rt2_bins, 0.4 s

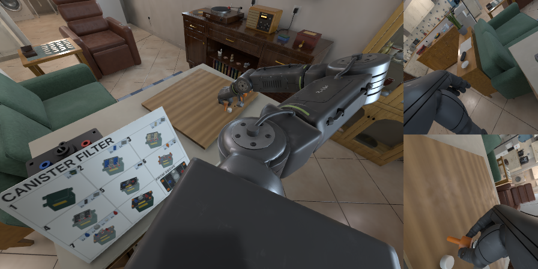R 243 -644 914, -6 -36 -93, 99 6 -9, 8, tips 13 24 104, 13 51 105, 6 38 53, -8 34 48, -18 34 44. L 514 242 1244, 0 0 -100, -100 0 0, 81, tips 13 10 103, 18 -89 104, 3 -90 105, -11 -90 102, -24 -88 86. Base. Head -63 52. Camera 86 -69 1405, 28 -55 -78, -89 -45 0

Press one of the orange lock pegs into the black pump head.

0 118 97 130 72 119 118 255 128 128 128 128 128 128 128 128 128 128 128 128 128 128 128 128 128 128 128 128 128 0 128 128 128 128 128 128 128 128 128 128 128 128 128 128 128 128 128 128 128 128
